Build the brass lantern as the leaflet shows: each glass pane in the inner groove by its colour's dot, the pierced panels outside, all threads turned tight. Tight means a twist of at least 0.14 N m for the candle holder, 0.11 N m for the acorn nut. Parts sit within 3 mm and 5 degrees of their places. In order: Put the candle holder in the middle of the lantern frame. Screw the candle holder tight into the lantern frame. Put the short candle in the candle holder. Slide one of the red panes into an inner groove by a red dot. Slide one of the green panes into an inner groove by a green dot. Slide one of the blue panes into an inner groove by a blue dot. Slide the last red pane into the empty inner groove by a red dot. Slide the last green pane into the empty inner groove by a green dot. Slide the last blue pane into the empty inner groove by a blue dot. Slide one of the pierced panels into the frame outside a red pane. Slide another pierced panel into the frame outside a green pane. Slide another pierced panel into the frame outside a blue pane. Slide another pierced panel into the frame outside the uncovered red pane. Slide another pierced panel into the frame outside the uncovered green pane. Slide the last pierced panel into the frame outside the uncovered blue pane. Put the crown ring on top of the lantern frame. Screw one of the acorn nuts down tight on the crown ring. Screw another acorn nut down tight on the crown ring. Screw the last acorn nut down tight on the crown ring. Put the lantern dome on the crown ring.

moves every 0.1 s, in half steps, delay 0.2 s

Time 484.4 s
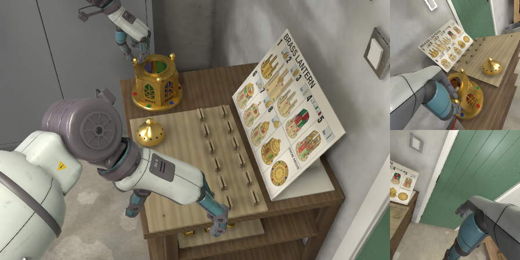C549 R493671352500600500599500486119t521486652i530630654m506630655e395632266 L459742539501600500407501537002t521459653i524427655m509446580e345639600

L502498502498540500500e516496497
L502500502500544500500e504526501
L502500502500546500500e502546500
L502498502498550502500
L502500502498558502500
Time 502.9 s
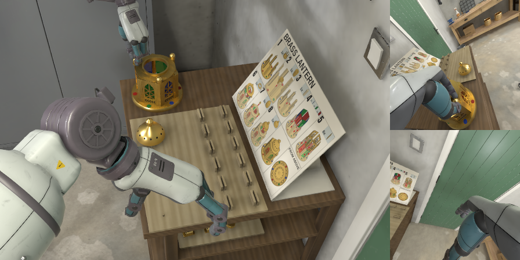C549 R493671352500600500599500486119t521486652i530630654m506630655e395632266 L459743539501600500462500593003t522458653i524425654m509445579e353649598

L504498497498598502500
L504498497500602502500e601506464
L502498498500606502500
L501498496502608502500e598496454
L501500496503608504500e593482453
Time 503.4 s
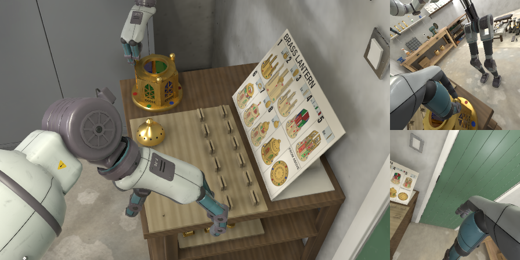C549 R493671353500600500599500486119t521486652i530630654m506630655e395632266 L459743539502600499551500586002t522458653i524425654m509445579e376652591

L501498496503608504500e585474455
L499498496503608504500e570476461
L499498496502590502500t499487496
L499498496502556502500
L500498498502532502500
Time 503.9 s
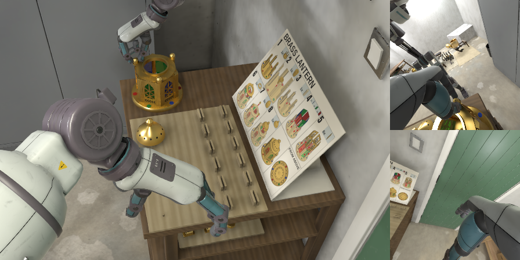C549 R494671352500600500599500486119t521486652i530630654m506630655e395632266 L459743538501600498599499513003t523458653i524425654m509445579e394647581

L500498498502524502500
L499498496502518500500
hold
hold
L500498498t499491497i501509497
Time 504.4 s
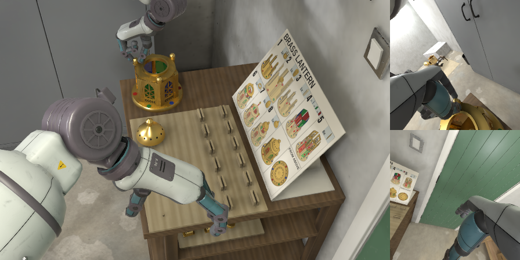C549 R493671352500600500599500486119t521486652i530630654m506630655e395632266 L458743538501600499599499486002t522458653i524425654m509445579e396647580

L500496498500496502500t500497499i501503499e504494497
L500494498500488502500t500501500i500499500e502494498
L500494498500478500500
L500498498500462500500t500501500
L500500500500444500500t500502500i500499500
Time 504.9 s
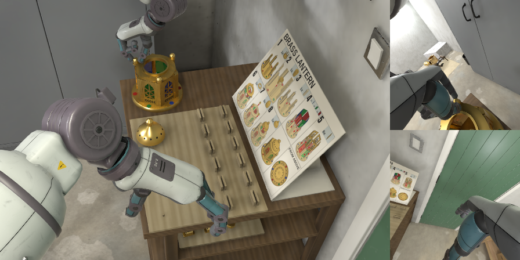C549 R493671352500600500599500486119t521486652i530630654m506630655e395632266 L459742538500600499600499493004t522459653i524424654m509445579e396646580

L500500502500422500500t500503500i499497500e467510522
L500502502500402500500t500503500m500500501
L501500504498392498500t500503500m500500502e432510538
L501498504498392498500i500499500m500501509
L500496502498392498500i500499500m500501506e408502545
